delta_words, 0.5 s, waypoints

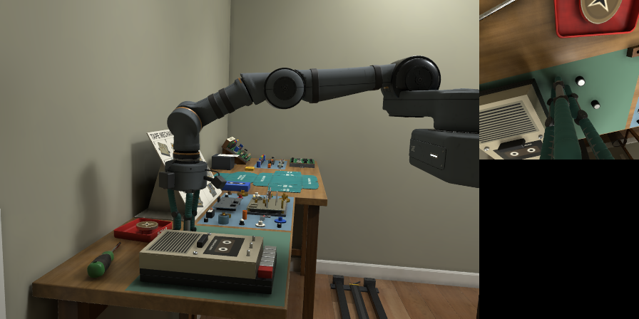R -124 332 934, -1 100 0, -36 0 93, 18. Base. Camera 350, 0 13 99, 100 -3 0

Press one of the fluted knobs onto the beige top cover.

R right 47 up 64 near 31 close 9 B500500500
